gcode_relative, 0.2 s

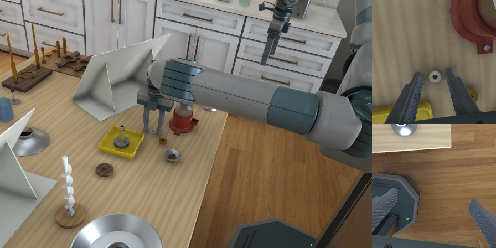R 419 -369 258, 0 0 -100, 0 -100 0, 128. L 692 91 14, 0 0 -100, -98 -21 0, 43. Base. Camera 218 970 791, 29 -76 -59, -88 -45 14

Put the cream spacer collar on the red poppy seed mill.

T2 G91 G1 X0.2 Y-0.4 Z-0.2 A0.0 B0.0 C0.0 S0.0
